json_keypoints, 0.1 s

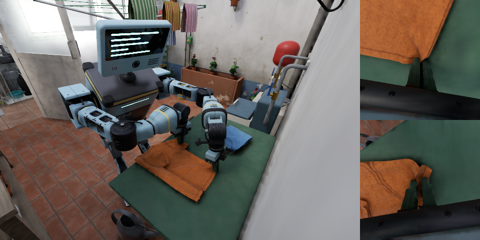R 418 126 795, 1 1 -100, 10 100 1, 10. L 675 110 804, 15 2 -99, -15 99 -1, 3. Base. Camera 917 -379 1409, -59 59 -55, 69 72 3
{"right": {"points": [416.6, 125.2, 914.6, 416.1, 111.7, 794.5, 419.0, 141.3, 794.8]}, "left": {"points": [657.1, 108.6, 922.9, 673.0, 121.7, 804.1, 676.3, 99.0, 804.2]}, "base": [0.0, 0.0, 0.000]}

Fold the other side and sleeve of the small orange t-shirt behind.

{"right": {"points": [417.3, 121.7, 911.7, 416.7, 108.4, 791.7, 419.4, 135.6, 791.7]}, "left": {"points": [657.4, 108.6, 922.6, 673.2, 121.7, 803.9, 676.5, 99.3, 804.0]}}
